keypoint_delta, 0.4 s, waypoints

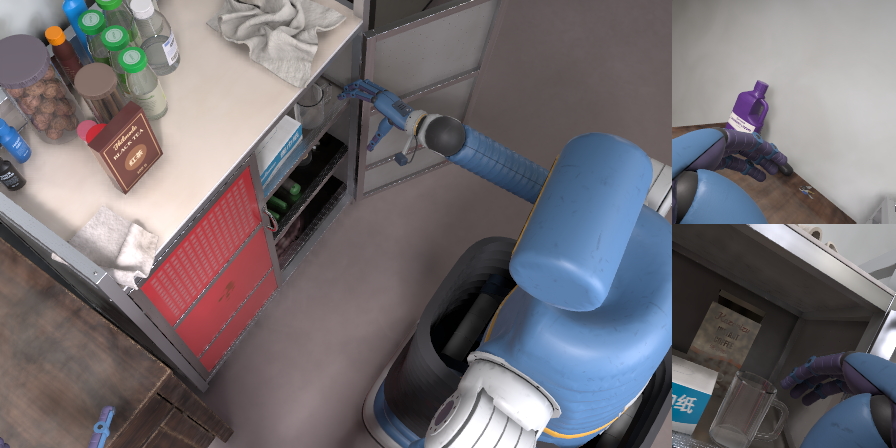R 53 1373 872, -61 77 20, -46 -55 69, 116, tips 15 -27 139, 23 111 142, 6 111 142, -11 112 137. L -362 916 112, -33 34 88, 94 3 34, 116, tips 15 27 139, 23 -111 142, 6 -111 142, -11 -111 137. Camera 2085, 0 91 40, 100 0 0

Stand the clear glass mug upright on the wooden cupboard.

R498500508506502500512509509t500500500i500500500m500500500r500500500 L500500500500499500500499500
